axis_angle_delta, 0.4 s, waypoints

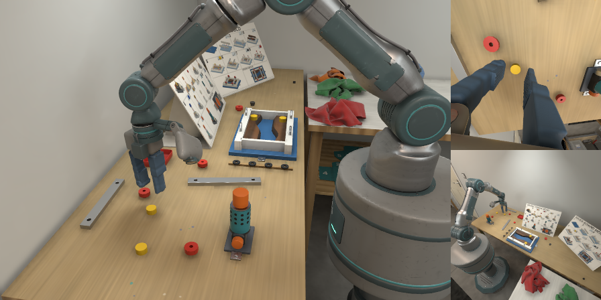R 623 89 77, -9 3 -100, -91 39 9, 38. Base. Camera 355 831 598, 12 -87 -48, -99 -13 0

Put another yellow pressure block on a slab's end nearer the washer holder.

position: 0.7 0.6 -6.4; rotation: -0.18 -0.17 0.97 1.2
base: 0.0 0.0 0.0
